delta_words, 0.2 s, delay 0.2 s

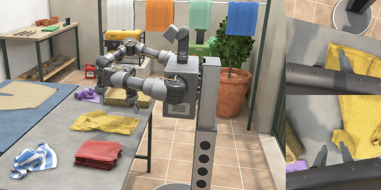R -271 834 1962, -1 100 0, -17 0 -99, 34. L -28 852 1854, 27 96 6, -16 11 -98, 32. Base. Camera 923, 1 37 93, 100 -1 0

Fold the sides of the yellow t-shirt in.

R right 3 down 4 near 3 L down 5 away 2 tipaway 0 B500500500
